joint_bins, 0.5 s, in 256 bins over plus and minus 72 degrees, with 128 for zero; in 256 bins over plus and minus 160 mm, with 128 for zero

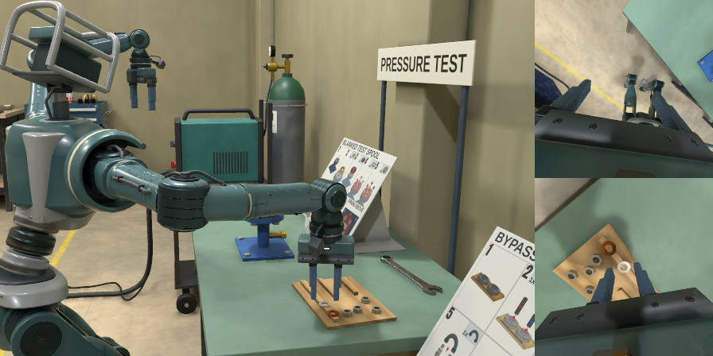R joints 93 97 -98 90 -90 85 -49, 331 -593 44, 1 0 -100, -68 73 0, 35. L joints -16 140 41 89 138 -102 31, 391 284 378, 0 0 -100, 0 -100 0, 110. Torso joints 304. Base. Camera -413 -1280 499, 64 74 -21, 76 -65 0

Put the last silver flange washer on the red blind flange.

126 127 126 128 128 123 128 81 128 128 128 128 128 128 128 255 128 128 128 128
